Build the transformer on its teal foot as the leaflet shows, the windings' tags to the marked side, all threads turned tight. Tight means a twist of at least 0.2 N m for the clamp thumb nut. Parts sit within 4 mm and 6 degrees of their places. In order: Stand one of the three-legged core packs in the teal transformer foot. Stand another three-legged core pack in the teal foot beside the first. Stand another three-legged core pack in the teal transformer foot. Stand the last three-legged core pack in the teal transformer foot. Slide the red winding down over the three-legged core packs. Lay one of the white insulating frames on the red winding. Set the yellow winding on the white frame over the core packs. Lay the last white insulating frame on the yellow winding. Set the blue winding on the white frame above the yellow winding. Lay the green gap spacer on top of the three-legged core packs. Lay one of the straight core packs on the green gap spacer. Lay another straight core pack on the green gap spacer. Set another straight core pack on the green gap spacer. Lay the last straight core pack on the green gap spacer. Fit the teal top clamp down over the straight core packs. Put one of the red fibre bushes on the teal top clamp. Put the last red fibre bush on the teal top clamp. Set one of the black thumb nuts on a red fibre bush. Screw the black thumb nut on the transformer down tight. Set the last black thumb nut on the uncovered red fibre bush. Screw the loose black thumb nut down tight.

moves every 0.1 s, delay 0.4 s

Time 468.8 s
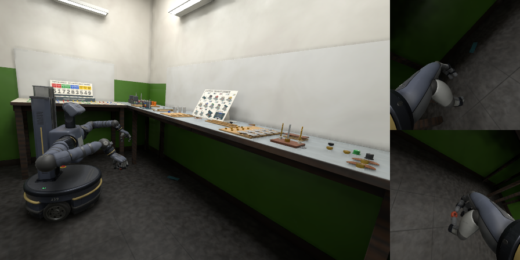C511 R379642548500600500598500518005t518531606i518559608m506544568r490541561l478540555e305607480 L317642735500600500410500456058t514490624i524417625m506417625r490460566l478461559e217607744

R500509500e501513500 L500509500e501514500
R500505500 L500505499e500506500
hold
hold
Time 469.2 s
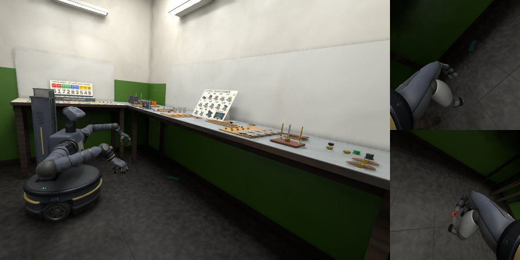C511 R379648548500600500598500518005t518531606i518559608m506544568r490541561l478540555e305616481 L317648735500600500410500456058t514490624i524417625m506417625r490460566l478461559e218616744

hold
hold
hold
B505500500
B514500500
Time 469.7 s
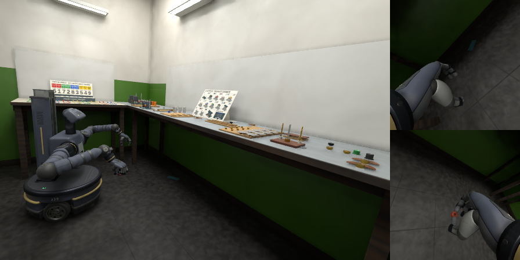C511 R379650548500600500598500518005t518531606i518559608m506544568r490541561l478540555e305617481 L317650735500600500410500456058t514490624i524417625m506417625r490460566l478461559e218617744

B524500500
B534500499
B543500498
B550500498
B556500498
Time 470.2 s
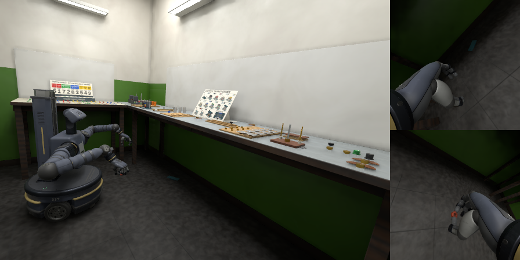C511 R382650549500600500598500519005t518531606i518559608m506544568r490541561l478540555e311617482 L320650736500600500411500455058t515490624i524417625m506417625r490460566l478461559e222617745

B562500499
B566500499
B569500499
B570500499
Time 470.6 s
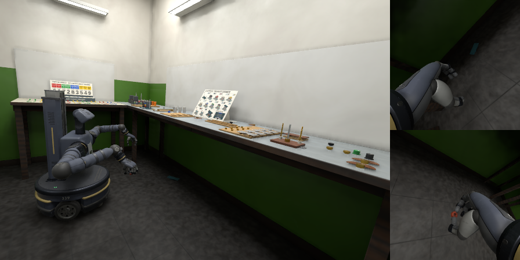C511 R400650555500600500598500518005t518531606i518559608m506544568r490541561l478540555e330617489 L338650742500600500410500455058t514490624i524417625m506417625r490460566l478461559e242617752

B569500499
B567500500
B563500500
B558500500
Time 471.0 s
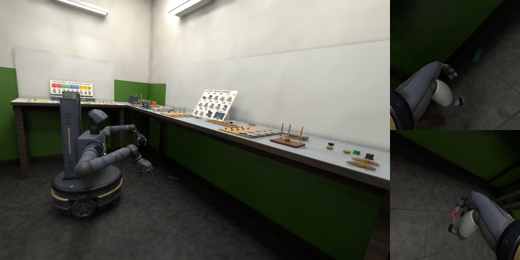C511 R427650564500600500598500518005t518531606i518559608m506544568r490541561l478540555e358617498 L366650751500600500410500456058t514490624i524417625m506417625r490460566l478461559e270617761

B552500499
B545500499
B537500500
B527500500
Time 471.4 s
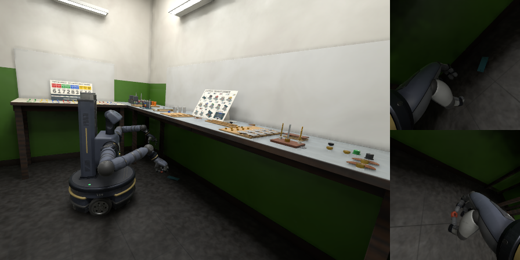C511 R454650573500600500598500518005t518531606i518559608m506544568r490541561l478540555e383617507 L393650760500600500410500456058t515490624i524417625m506417625r490460566l478461559e296617770

B517500500
B508500500
hold
hold
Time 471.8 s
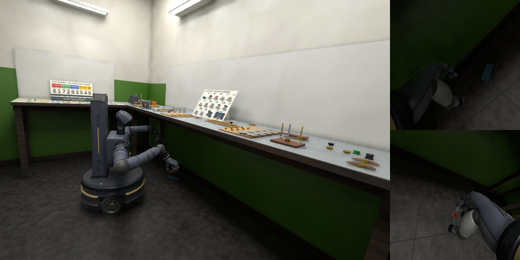C511 R472650578500600500598500518005t518531606i518559608m506544568r490541561l478540555e399617512 L410650765500600500410500456058t514490624i524417625m506417625r490460566l478461559e312617775

L504505498 B500500500
L510512495
L518523492
L525532488
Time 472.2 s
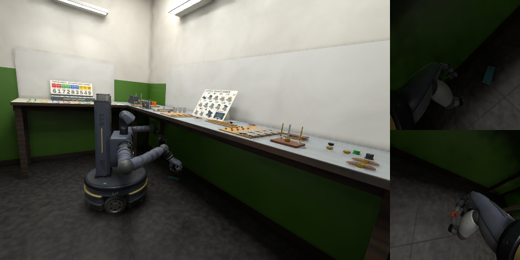C511 R474650579500600500598500518005t518531606i518559608m506544568r490541561l478540555e401617512 L414650766500600500410500456058t515490624i524417625m506417625r490460566l478461559e314617776

L530540485
L533542484500501500500
L534543484
L534543484
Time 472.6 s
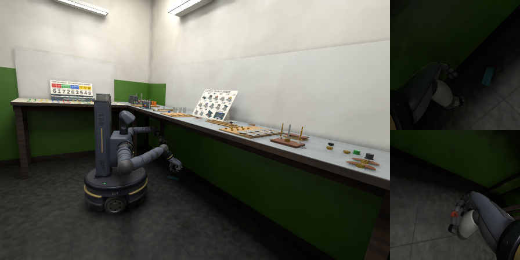C511 R474650579500600500598500518005t518531606i518559608m506544568r490541561l478540555e401617512 L421659763500600500410500456058t514490624i524417625m506417625r490460566l478461559e322623777

L533543484
L533543484
L533543484e533526488
L533542484500501500500
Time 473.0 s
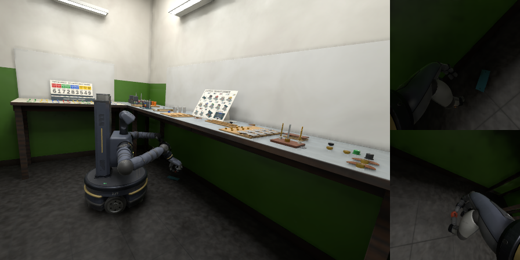C511 R474650579500600500598500518005t518531606i518559608m506544568r490541561l478540555e401617512 L433675757500600500410500457058t514490624i524417625m506417625r490460566l478461559e338636777

L532539485
L528536486
L520527490
L513516494
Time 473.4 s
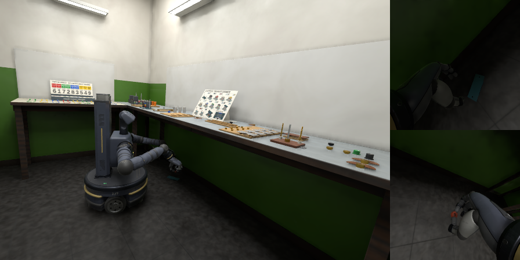C511 R474650579500600500598500518005t518531606i518559608m506544568r490541561l478540555e401617512 L447693749499600500410499457058t515490624i524417625m506417625r490460566l478461559e353648771

L506507498
hold
hold
hold
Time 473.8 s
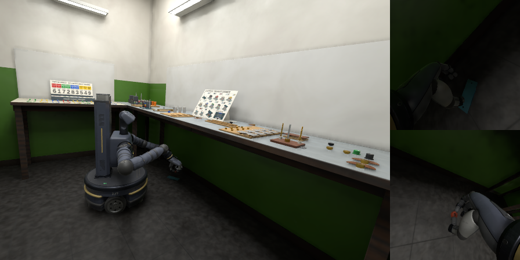C511 R474650579500600500598500518005t518531606i518559608m506544568r490541561l478540555e401617512 L458707744499600500409499458058t515490624i524417625m506417625r490460566l478461559e362655765

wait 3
L500504502501497500500t500507500i500493500m500493500
L499510504501493500500
L497520507500486500500
L495529512500479499500
